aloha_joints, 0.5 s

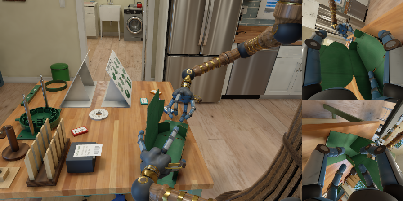R joints 95 66 -119 108 113 -48 -62, 504 -286 78, 20 78 -59, 45 46 77, 69, tips 0 -45 179, 44 0 179, 0 44 179, -44 0 179. L joints 52 43 -89 74 126 -76 -35, 607 30 106, -23 -96 -18, -86 29 -43, 195, tips 0 110 179, 110 0 179, 0 -110 179, -102 0 181. Torso joints 393. Base. Camera 663 789 748, 0 -88 -48, -100 -3 5
[0.902, 0.748, -1.553, 1.294, 2.200, -1.318, -0.606, 1.00, 0.000, 0.110, 0.179, 0.110, 0.000, 0.179, 0.000, -0.110, 0.179, -0.102, 0.000, 0.181, 1.653, 1.145, -2.083, 1.892, 1.967, -0.846, -1.083, 0.35, 0.000, -0.045, 0.179, 0.044, 0.000, 0.179, 0.000, 0.044, 0.179, -0.044, 0.000, 0.179, 0.393, 0.000, 0.000, 0.000]

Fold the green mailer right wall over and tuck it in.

[0.884, 0.745, -1.552, 1.262, 2.208, -1.326, -0.598, 1.00, 0.000, 0.111, 0.179, 0.110, 0.000, 0.178, 0.000, -0.109, 0.179, -0.152, 0.010, 0.150, 1.714, 1.137, -2.044, 1.877, 1.953, -0.936, -1.398, 0.36, 0.000, -0.045, 0.179, 0.044, 0.000, 0.180, 0.000, 0.045, 0.179, -0.044, 0.000, 0.179, 0.391, 0.000, 0.000, 0.000]
